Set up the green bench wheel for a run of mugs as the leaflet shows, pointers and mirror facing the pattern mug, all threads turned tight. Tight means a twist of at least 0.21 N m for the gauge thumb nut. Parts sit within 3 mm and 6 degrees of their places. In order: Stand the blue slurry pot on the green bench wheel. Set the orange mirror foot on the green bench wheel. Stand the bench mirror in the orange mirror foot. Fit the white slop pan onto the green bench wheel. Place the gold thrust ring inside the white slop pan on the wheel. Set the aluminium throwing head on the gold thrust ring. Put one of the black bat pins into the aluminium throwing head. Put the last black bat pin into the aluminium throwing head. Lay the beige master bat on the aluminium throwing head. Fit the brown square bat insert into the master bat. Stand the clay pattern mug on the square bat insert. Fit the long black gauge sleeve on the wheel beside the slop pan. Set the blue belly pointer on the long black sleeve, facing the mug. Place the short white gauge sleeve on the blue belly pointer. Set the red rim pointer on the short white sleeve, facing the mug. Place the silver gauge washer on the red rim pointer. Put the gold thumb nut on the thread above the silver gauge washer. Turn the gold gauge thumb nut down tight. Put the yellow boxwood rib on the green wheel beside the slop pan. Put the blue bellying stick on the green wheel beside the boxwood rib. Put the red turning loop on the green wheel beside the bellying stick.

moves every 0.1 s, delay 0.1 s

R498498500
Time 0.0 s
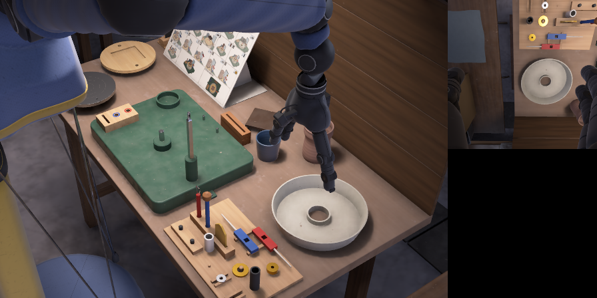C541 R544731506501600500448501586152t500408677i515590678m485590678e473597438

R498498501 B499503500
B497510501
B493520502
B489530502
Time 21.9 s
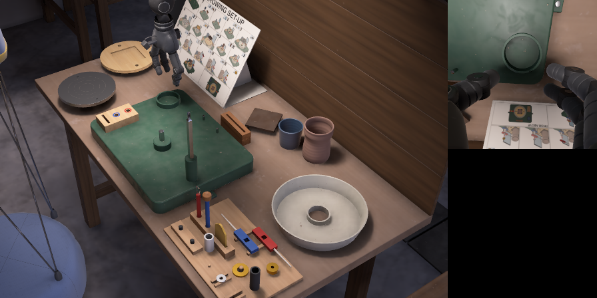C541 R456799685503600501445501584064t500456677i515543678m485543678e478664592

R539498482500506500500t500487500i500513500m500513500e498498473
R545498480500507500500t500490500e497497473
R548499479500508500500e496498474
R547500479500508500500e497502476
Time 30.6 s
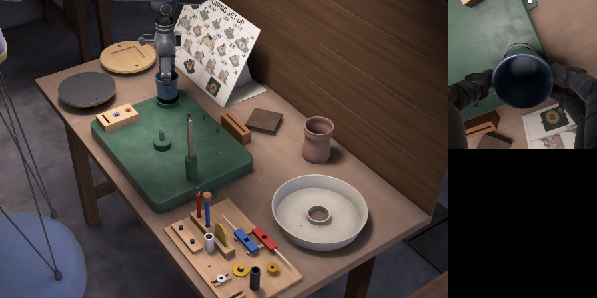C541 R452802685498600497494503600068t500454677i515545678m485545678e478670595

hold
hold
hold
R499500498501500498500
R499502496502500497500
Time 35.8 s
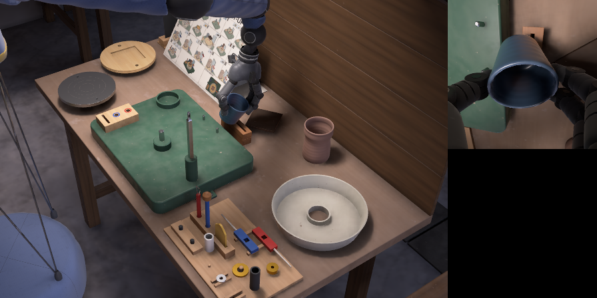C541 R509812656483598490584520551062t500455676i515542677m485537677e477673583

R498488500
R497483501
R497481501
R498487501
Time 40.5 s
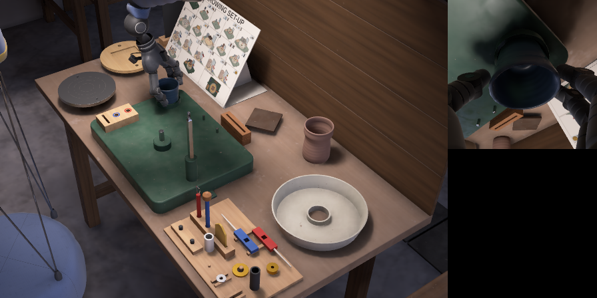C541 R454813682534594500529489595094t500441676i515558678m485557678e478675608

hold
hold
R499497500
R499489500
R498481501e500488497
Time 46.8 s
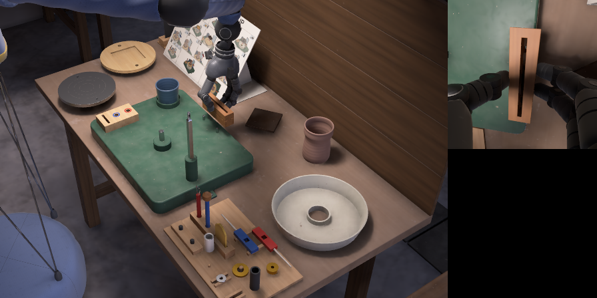C541 R490808652490599492582513556029t500474676i515526678m485526678e474671567

hold
hold
hold
R498501499501501502500
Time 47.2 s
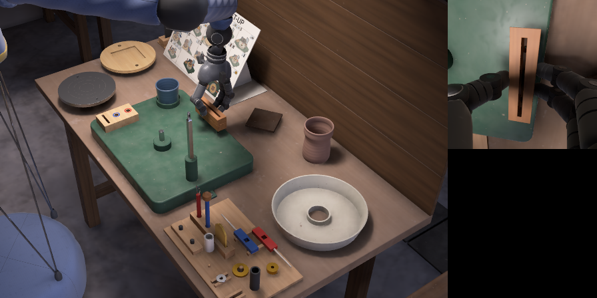C541 R488809651489599493582513556029t500474676i515526678m485526678e474671567

R497504499
R498504499501501501500
R499502500
R499502500
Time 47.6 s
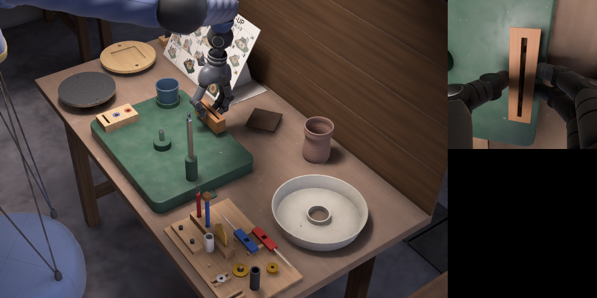C541 R488811651487599494582514555029t500474676i515526678m485526678e474672566

R499504501
R498508500
R498509500
R498505500
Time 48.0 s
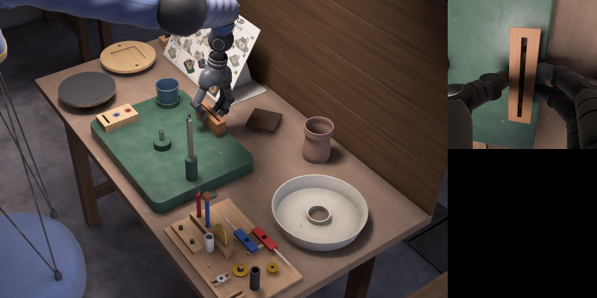C541 R488815651487599494582514555029t500474676i515526678m485526678e474675567

hold
hold
R498499500t500513496i500487496m500487496
Rt500505499i500495499m500495499
Rt500499500i500501500m500501500
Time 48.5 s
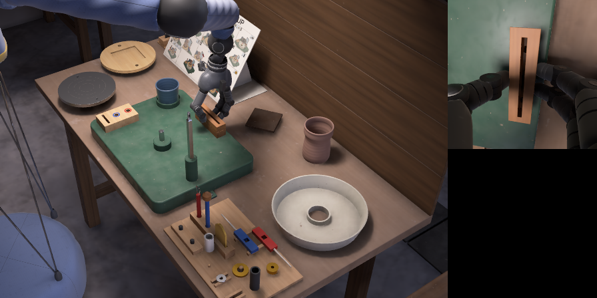C541 R488815651487599494582514555030t500474676i515527678m485527678e474675567

Rt500498500i500502500m500502500
Rt500497500i500503500m500503500
Rt500496500i500503500m500504500
Ri500503500
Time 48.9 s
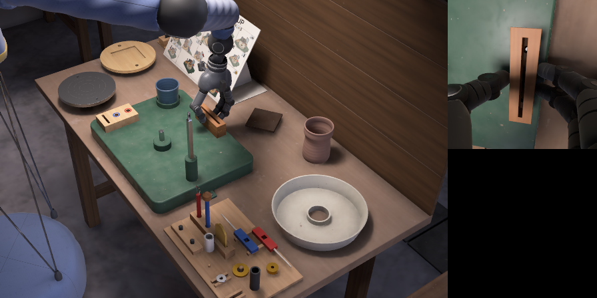C541 R488815651487599494582514555038t500470676i515530678m485531678e474675567

Rm500502500
Rt500498500
hold
R499496501t500498501
R499484502500499500500
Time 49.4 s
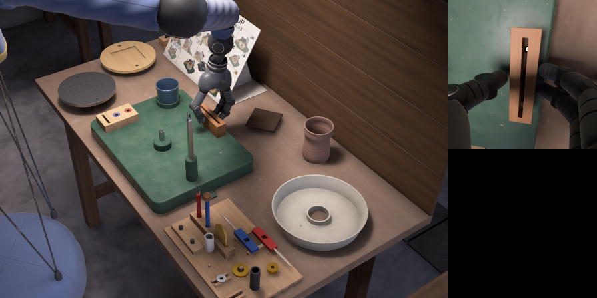C541 R488814651487599494582514555042t500467676i515532678m485532678e474675567

R497472506500498500500t500503501i500495500m500496500e501485501
R492473522500493499500t500505500m500495500
R488480540499488498500t500506500i500494500m500495500
R485485549498485498500t500503499i500498499m500499499
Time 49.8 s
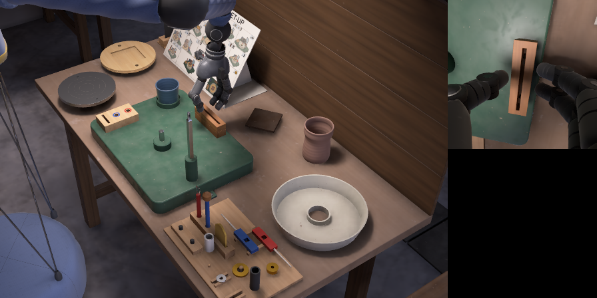C541 R485804663490599492575513565033t500472677i515527678m485527678e476670573

R485487551498485497500t500506498i500495499m500496499e509493553
R484488551499485497500t500501500i500499500m500498500e507493552
R484487550499484498500e505493552
R484487549499484498500t500498501m500500501e503494551
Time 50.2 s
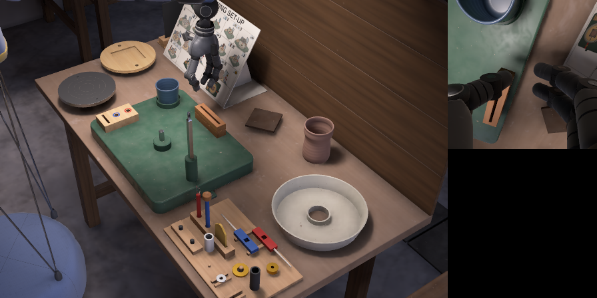C541 R479800682495599489560512579029t500474676i515525678m485525678e478666596

R484487550500485498500e500494550
R484488551500485497500e498493551
R484489550500485497500e496491551
R484489550500484497500e492480556
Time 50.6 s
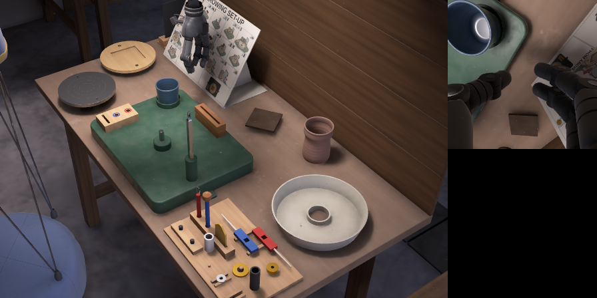C541 R472795706502599488539510592030t500473677i515525678m485526678e477662618

R484489550500484498500e489479557
R484489550500485498500e489488549
R484488550501485497500e488493545
R484490549501485497500e487495543
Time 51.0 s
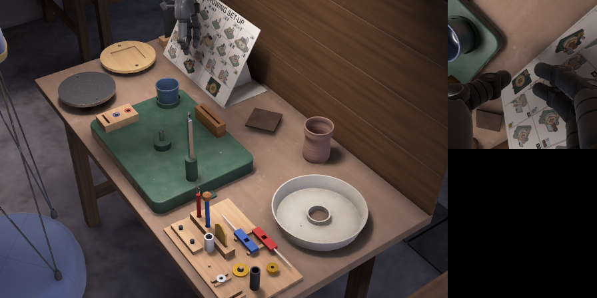C541 R467791725507599489519510598030t500473677i515525678m485526678e472655641

R484490549501485497500e485495543
R484490550501484498500e484494541
R484490550502484498500e482496542
R484489550502485497500
